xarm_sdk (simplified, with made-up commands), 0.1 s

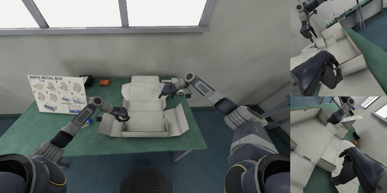R 602 -158 887, 18 5 -98, 3 100 5, 55, tips 15 -1 125, 15 94 126, 6 44 75, -10 40 66, -22 39 60. L 442 144 811, -14 -19 -97, -13 98 -17, 0, tips 18 -37 106, 19 -51 108, 6 -45 63, -10 -43 56, -22 -42 50. Base. Head 0 48. Camera 113 0 1448, 67 0 -75, 0 -100 0
right.set_servo_cartesian([602.0, -157.8, 887.2, 177.0, 10.0, 178.0])
right.set_gripper_position(487)
right.move_thumb(15.3, -1.2, 125.0)
right.move_index(15.1, 93.9, 125.7)
right.move_middle(6.3, 43.6, 74.8)
right.move_ring(-10.1, 40.3, 66.3)
right.move_little(-21.6, 39.1, 59.8)
left.set_servo_cartesian([441.8, 143.8, 810.6, -170.2, -9.0, -174.0])
left.set_gripper_position(0)
left.move_thumb(17.5, -37.2, 106.0)
left.move_index(19.2, -51.0, 108.1)
left.move_middle(6.4, -45.3, 62.7)
left.move_ring(-10.0, -43.3, 55.6)
left.move_little(-21.9, -42.4, 50.5)
base.move(0.0, 0.0, 0.0)
head.move(0.0, 48.1)

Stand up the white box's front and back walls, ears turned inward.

right.set_servo_cartesian([601.9, -156.8, 871.6, 177.0, 10.1, 177.9])
right.set_gripper_position(373)
right.move_thumb(15.3, 7.8, 118.0)
right.move_index(15.1, 82.9, 114.7)
right.move_middle(6.0, 42.9, 74.3)
right.move_ring(-10.1, 40.4, 66.1)
right.move_little(-21.3, 39.1, 59.5)
left.set_servo_cartesian([442.9, 146.8, 808.0, -169.7, -1.6, -170.0])
left.move_thumb(18.7, -50.3, 99.8)
left.move_index(23.2, -35.3, 96.1)
left.move_middle(6.4, -44.6, 62.5)
left.move_ring(-10.3, -42.6, 55.9)
left.move_little(-21.6, -42.3, 50.5)
base.move(-0.1, 0.0, 0.0)
